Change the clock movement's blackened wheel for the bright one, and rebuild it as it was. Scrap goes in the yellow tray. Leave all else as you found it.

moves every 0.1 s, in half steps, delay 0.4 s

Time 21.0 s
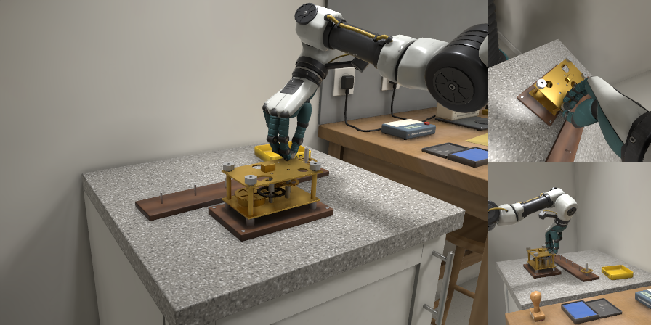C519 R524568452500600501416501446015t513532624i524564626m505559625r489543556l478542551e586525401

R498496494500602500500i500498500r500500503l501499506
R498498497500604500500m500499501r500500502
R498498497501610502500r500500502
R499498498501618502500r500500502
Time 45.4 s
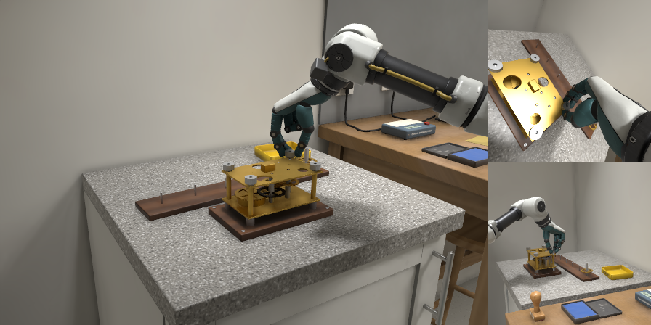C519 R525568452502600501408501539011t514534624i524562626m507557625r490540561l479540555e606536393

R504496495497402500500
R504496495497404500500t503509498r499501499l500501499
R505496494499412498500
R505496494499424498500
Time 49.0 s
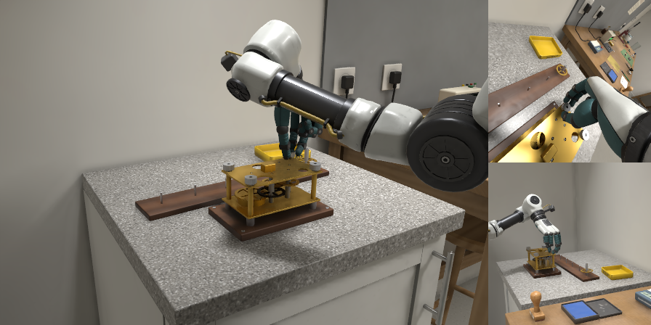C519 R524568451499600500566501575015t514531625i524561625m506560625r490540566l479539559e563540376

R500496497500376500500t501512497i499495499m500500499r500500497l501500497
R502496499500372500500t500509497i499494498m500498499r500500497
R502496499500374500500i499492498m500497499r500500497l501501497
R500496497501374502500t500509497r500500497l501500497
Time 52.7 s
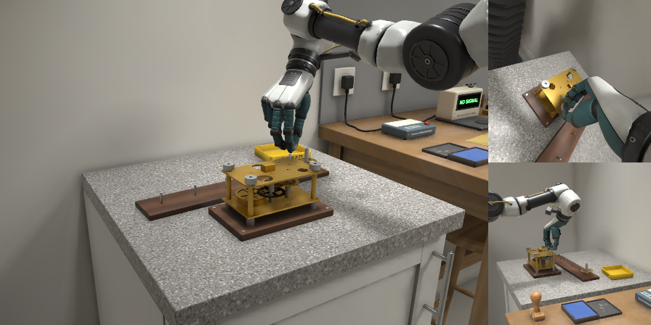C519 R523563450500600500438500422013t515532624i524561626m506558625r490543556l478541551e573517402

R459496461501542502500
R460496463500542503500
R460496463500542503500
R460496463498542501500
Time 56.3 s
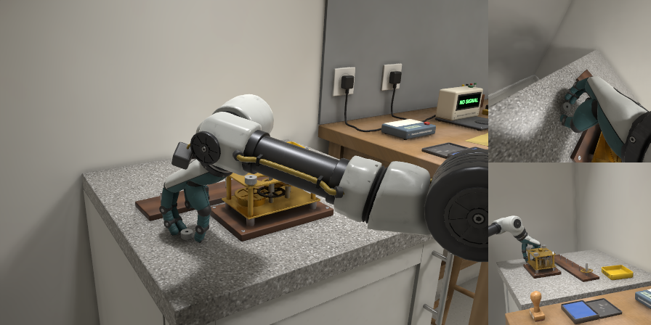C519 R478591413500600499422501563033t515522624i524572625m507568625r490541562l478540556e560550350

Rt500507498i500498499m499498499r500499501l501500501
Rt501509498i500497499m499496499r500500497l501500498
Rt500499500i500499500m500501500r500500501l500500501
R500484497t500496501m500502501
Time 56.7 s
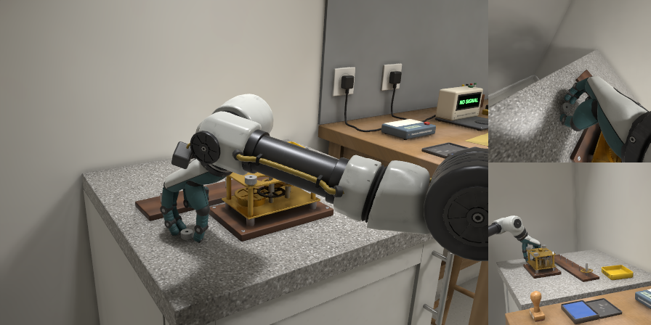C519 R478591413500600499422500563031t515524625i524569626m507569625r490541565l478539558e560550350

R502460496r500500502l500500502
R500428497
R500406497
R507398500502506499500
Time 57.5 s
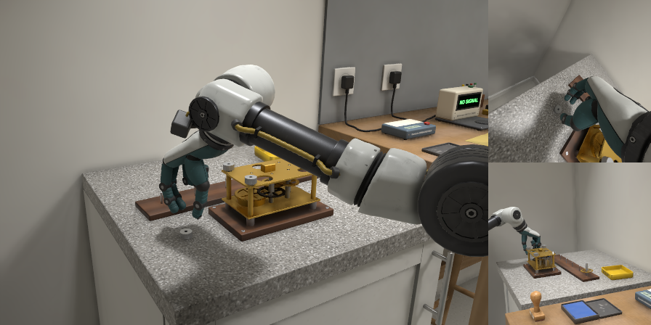C519 R478576413500600500423500563029t515525624i524568625m506569625r490541566l478539560e558548351

R622484544502584499500t500499500m500499500
R627494548502588499500r500500501l500500501
R629498546500590497500
R626498546500588497500
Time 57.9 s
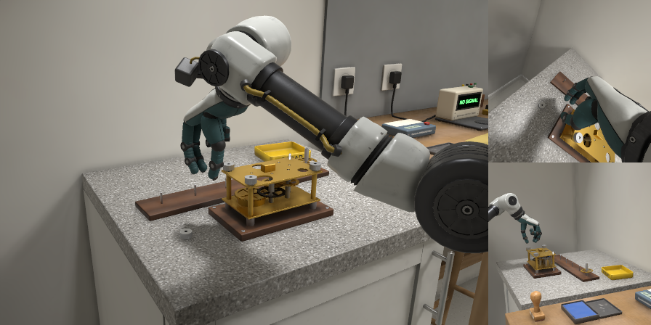C519 R491563418500600500446500584022t515530624i524566625m506567625r490541565l479539559e560549352

R626498546500588497500
R613498541502580499500
R591498532502564499500
R560498520499542498500
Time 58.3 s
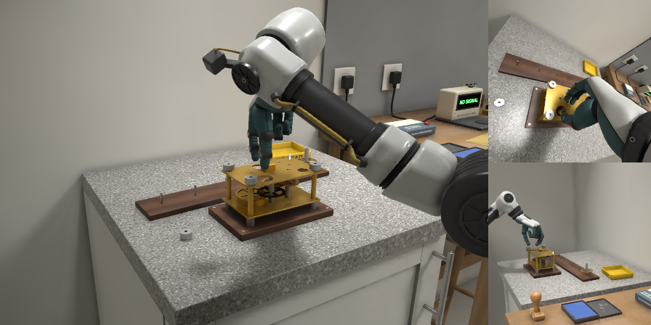C519 R515563427500600500501500600025t515527624i524567625m506567625r490540566l479539560e569552357

R530496510499520498500
hold
hold
hold
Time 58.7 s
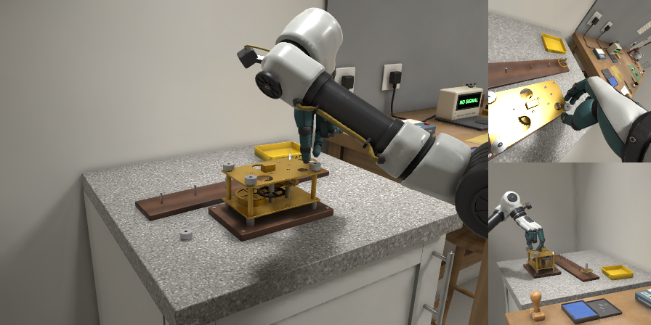C519 R533563434500600500543500590025t515527624i524567625m506567625r490540566l479539560e577552366

hold
R500508497
R500518497t500504500i500496500m500496500
R499526496
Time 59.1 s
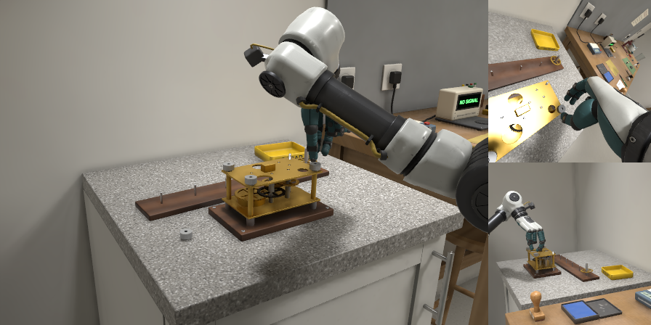C519 R534563435501600500545500589025t515527624i524567625m506567625r490540566l479539560e577551367

R499524496t500504500i500496500m500496500
R500516497501500502500t500504500i500496500m500496500
Ri500496500m500496500
Rt500499500i500501500m500496500
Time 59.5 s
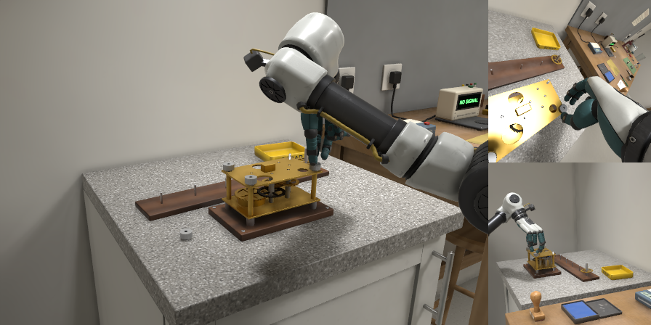C519 R534566435501600500545500589020t515530624i524564625m506564625r490540566l479539560e578552366

Ri500501500m500495500
Rt500502500i500499500m501500500
R500496497502486499500t501511497i499494498m500498498r500500499l500500499
R499496496502464499500t501515496i499492498m500496497r500500497l501500497
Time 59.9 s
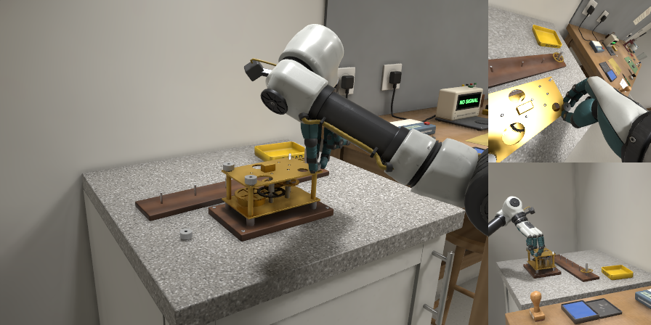C519 R534568435500600500545500589015t515531625i524562626m506560625r490540566l479539560e579553365

R500498497500432500500t501512496i499494498
R502496499500400500500t501513496i499493498m500494498r500500497l501501497
R503496500500378500500t501514495i499491497m499493497r500500497l501500497
R502496499501372502500t501516495l500500498
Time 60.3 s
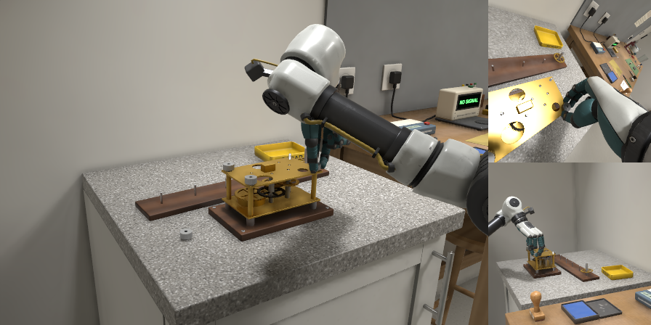C519 R534568435500600500537499593013t515533624i524561625m506559625r490540565l479539558e581553365

R500496497500374503500t501520493i498489496m499492496r500500497l500500498
R500496497498378501500t502521492i497488496l500500498
R500496497498382501500r500501497l500501498
R498496497498396501500t501520493l500501498
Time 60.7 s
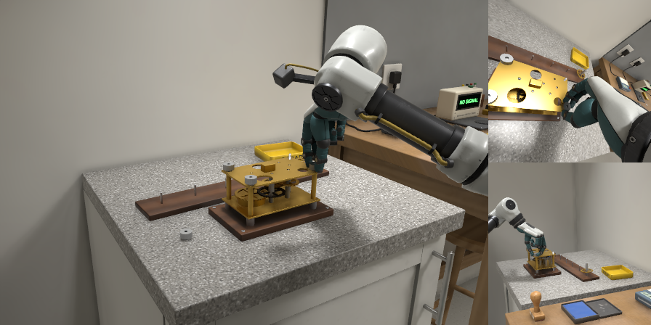C519 R534568435501600501466499594011t516533624i525561625m506557624r490540561l479539555e606552373

R498496497498406501500t501519493i498486495r500501498
R498496497498412501500
R500496497498412501500t501519493r500501499l500501499
R500496497500412500500
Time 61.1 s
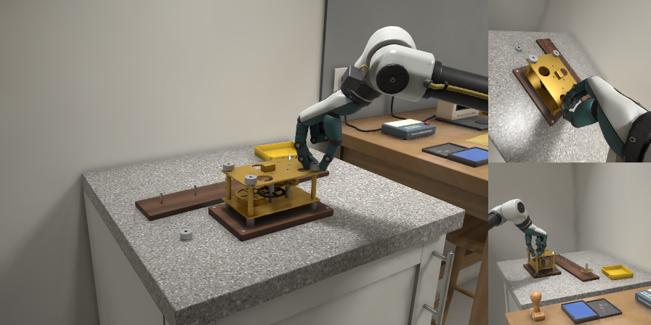C519 R534568435500600501410500544010t516535623i524562626m505557624r490541558l478540552e629530392

R500496497500408500500
R499496496499400498500r499501499
R499496496497390500500
R501496494497400500500
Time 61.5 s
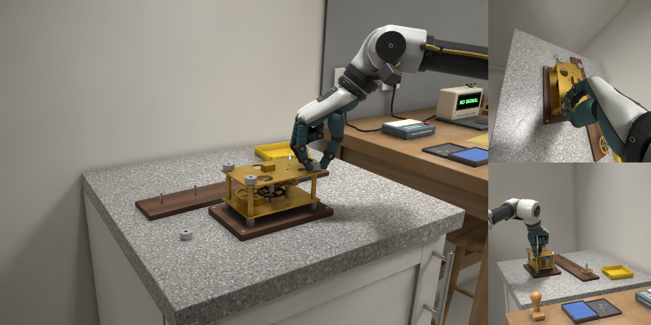C519 R534568435500600501402500480010t515535624i525561625m505558624r490542557l478542551e626523399

R501496494499420498500t502516494i497489496m500493497
R502496493500468497500t501507498i499496499m500497499
R504496495500518497500t500499500i500501500m500501500
R506496495500566500500t500498500i501503500m500504500
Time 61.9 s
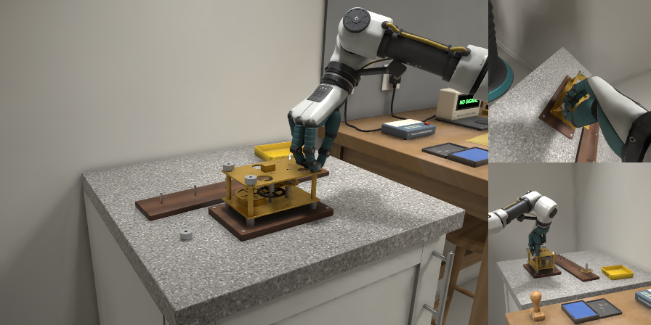C519 R534568436499600500430499429010t514535624i525561625m505558624r490542556l478542551e605529400

R508496497500594500500t500498500i500505500m500505500
R505496496500606500500m500503500
R500498497500604500500i500502500
R498498497500598500500
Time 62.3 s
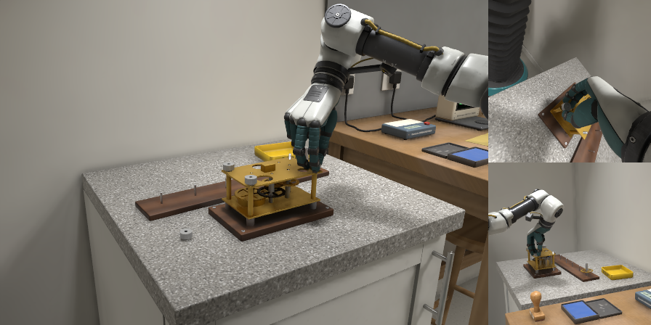C519 R534568435500600500429500429014t513532624i525562625m505559624r490542556l478542551e605529400

R498496497501594502500
R498496497501592502500m500498499
R498496497501592502500
R498498497501594502500
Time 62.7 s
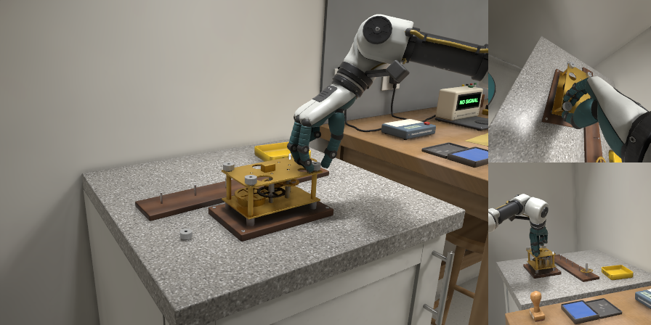C519 R534568435501600500401501488019t514531624i525565625m505564625r490542556l478542551e625524399

R498498497501604502500
R498498497500614500500
R498496497502622499500t501499500m500501501r500499502l500499501
R498498497500628497500t501498500i499500500m501502501r501497503l501497503
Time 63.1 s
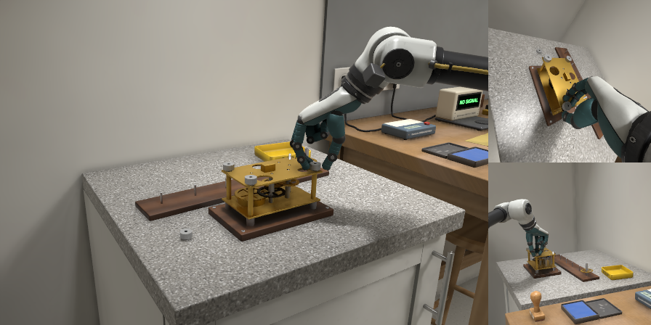C519 R534568435500600500411500546019t514531624i525565625m505562624r490542556l478542551e629531392

R496498495500632497500m501503501r500498506l501498505
R495498496500626497500t501504500i499495500m501497500r500499508l501499507
R496498495500606497500i499496500m501496500
R498498497500572497500t500504500i500495500
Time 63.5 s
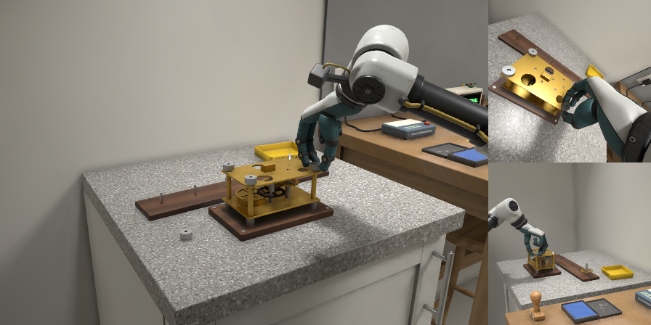C519 R534568435499600500469499595020t514530624i525565625m505563625r490541558l478540552e606552373

R500496497500516497500t500499500i499500500m500496500
R502496499499464498500t501504499i499498499m500499499
R503498498500414500500t502513496i499495498m499495498r500501498l500500499
R503496498500386500500t502517494i499492497m500494497r500500497l501500497
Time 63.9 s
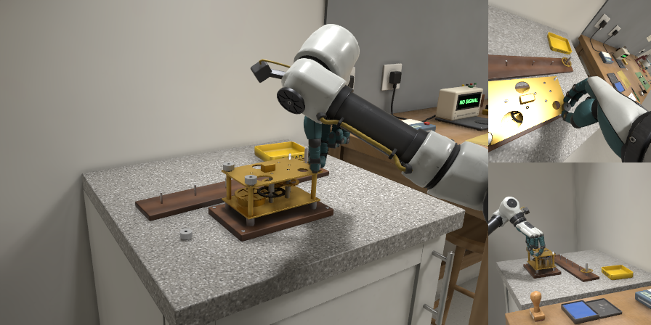C519 R534568435499600501538500593015t515532624i524562625m506561625r490540565l479539559e582553365

R502496499501372502500t501518494r500500497
R500496500500370500500t501519493i499490497m500494497r500500497l501501497
R499496498500372500500t501521493i498489497m499493497r500500497
R498496497500380500500l500500498
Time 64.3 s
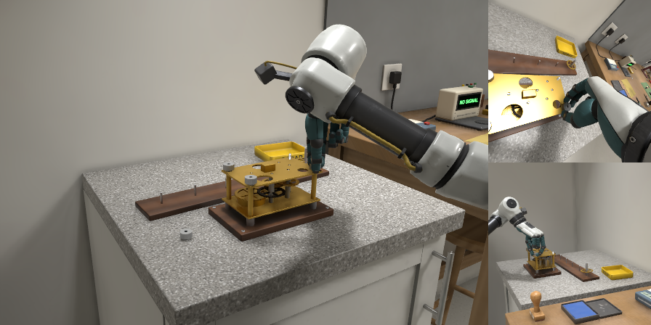C519 R534568435500600500496500600012t516533624i524562625m506558624r490540564l479539558e595554368

R498496497498388501500i498487496r500500497l500500498
R498496497498400501500i498486495l500500498
R498496497497408502500
R498496497498410501500t500518493r500501498l500501498
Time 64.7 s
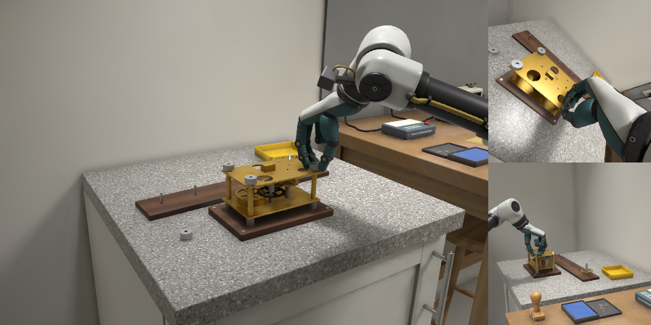C519 R534568435501600501424500565011t516535624i524563626m506558624r490540561l479540555e623539386

R498496497498410501500
R499496496498410501500
R499496496498404501500t500514495i498489497m501494498r500501499l500501499
R499496496498392501500m501495498
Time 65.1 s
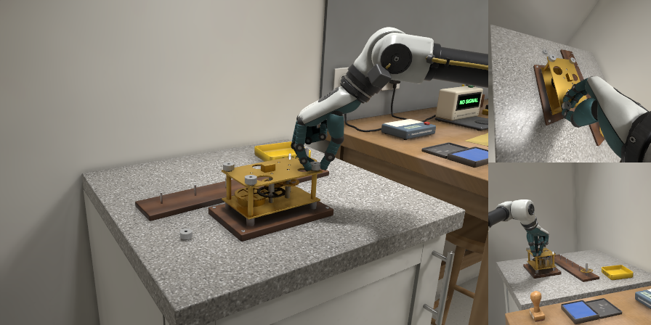C519 R534568435500600500400500500010t515536624i525562625m505558624r490541558l478541552e629524397

R499496496500394500500t502516494i497488496m500493497r500501499
R501496494500410500500t502518493i497487495m500491496r499501499
R501496494499436498500t503519493i497488495
R502496493499466498500m500493497r500501500
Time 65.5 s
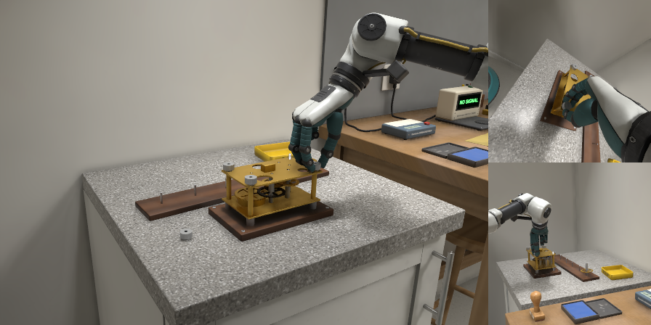C519 R534568436499600500415500448011t514535624i525562626m506559625r490542557l478542551e613528400

R504496495500488497500i498489496
hold
hold
R504496495502524499500t502517494i498492497m500495497
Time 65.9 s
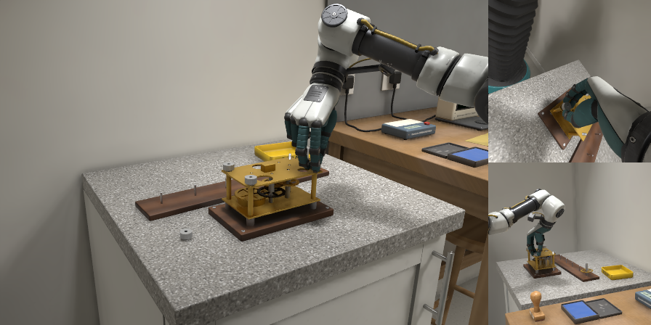C519 R533568435499600499447499415011t514534624i524560625m506558624r490542556l478542551e596530399

R504496495500550500500t501506498i499497499m500498499
R505496496500582500500t500499500i500501500m500501500
R505496496500600500500t501497500i500503500m500503500
R505496496502606499500t501497500i500504500m500503500
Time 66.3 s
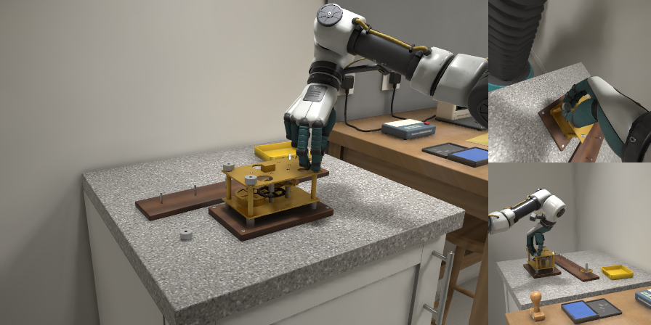C519 R533568435500600500445499416011t514534624i524560625m505558624r490543556l478542551e597530399

R502496496500602500500
R500496497501596502500i500501500
R498496497500594503500i500499500
R498496497501592502500m500498499
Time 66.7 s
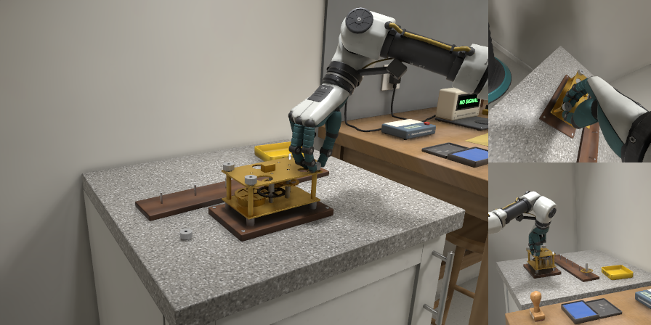C519 R534568435500600500408500460017t514531624i524563625m505563625r490543556l478542551e618526399

R498496497501592502500
R498498497501598502500m500498499
R498498497501606502500
R498498497502616499500
